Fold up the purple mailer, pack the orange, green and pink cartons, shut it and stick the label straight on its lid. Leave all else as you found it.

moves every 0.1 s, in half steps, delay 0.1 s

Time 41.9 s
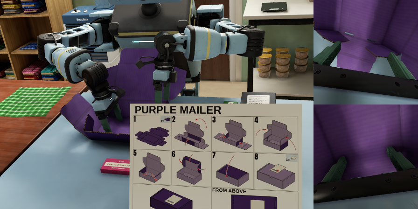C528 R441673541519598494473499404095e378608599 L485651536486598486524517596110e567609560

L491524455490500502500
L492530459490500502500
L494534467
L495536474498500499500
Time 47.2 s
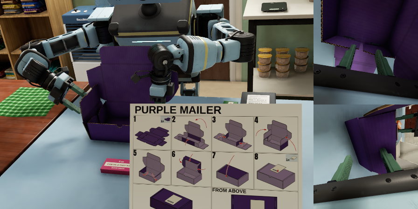C528 R416650548577560478558420484066e348625632 L483658530490599506524497597046e559612558

R549510483502500501500e517496469
R545512482514500513500
R539512482523498525497
R530516488531496533500
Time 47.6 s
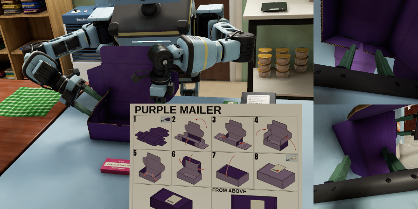C528 R426652545577560479558420482075e352624624 L483658530490599505524497597046e559612558

R520518497535494539494
R513520501537492540500e561454433
R507520504537492540486e566456436
R504520507535490541500
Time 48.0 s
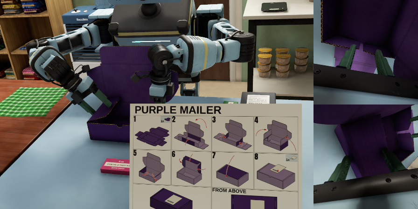C528 R432655544557582501578447467075e363615610 L483658530490599506524497597046e559612558

R501524512533486539485
R502524514529486534500
R503526514528486530489 L502524501
R500528515529488524500
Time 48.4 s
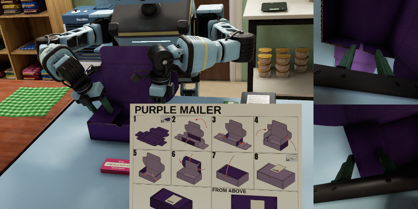C528 R432658545533591523591476466055e378610599 L483658530490599506524497597045e559612558

R502532514527488518493
R499538513521492509500
R501542510513496503495e518518489
R498540509509498502500
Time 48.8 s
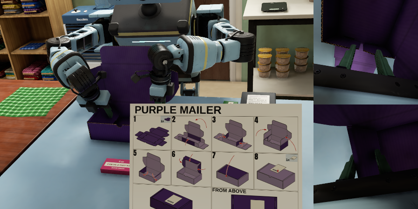C528 R431664548514589544596498472041e389612593 L483658530490599505524497597046e559612558

R500534506506498500491
R497522505
R497510503504500499480
R489500505502500500500
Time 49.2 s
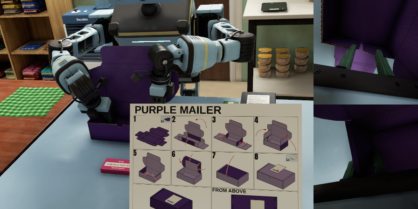C528 R431669550514587547596500472031e389614592 L483658530490599505524497597046e559612558

R483496506502498500490 L502524501
R483496506503498503490
R484496504503500503490
R486498502503500503490
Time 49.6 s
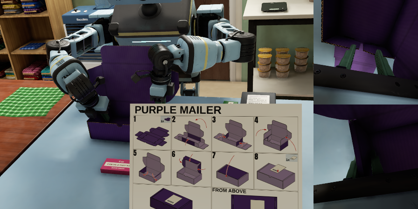C528 R429668550515587547596498473022e387614593 L483658530490599506524497597046e559612558

R490500501501500504491
R492502500501500504492
R496502499500498502494
R498502499502498501495
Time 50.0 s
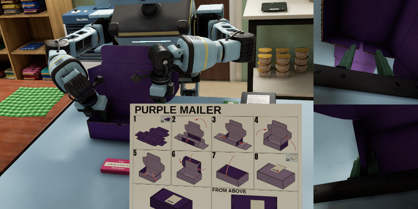C528 R428668551515587547596499472010e386614594 L483658530490599506524497597046e559612558

R498500499502500501495
R498500499500500500495
hold
hold
R500518498500498500506
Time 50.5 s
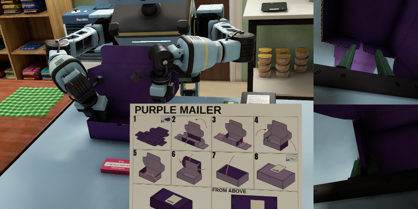C528 R428668551514587548596500472009e386614594 L483658531490599506524497597046e559612558

R500534498
R500536498
R500536500502500500500
R500534502
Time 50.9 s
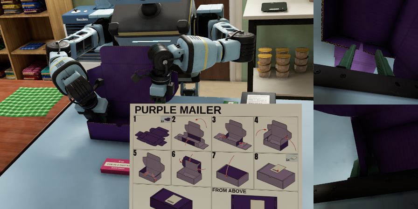C528 R427671551514587547596500472010e386615594 L483658531490599505524497597046e559612558

R500532502
R501532504
hold
R501530504
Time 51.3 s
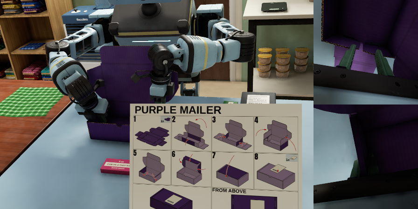C528 R427671550513589545596500472010e386616594 L483658531490599505524497597046e559612558

hold
hold
R503520503510498499500e513506495 L494524501
R503510503511498501507 L486522503
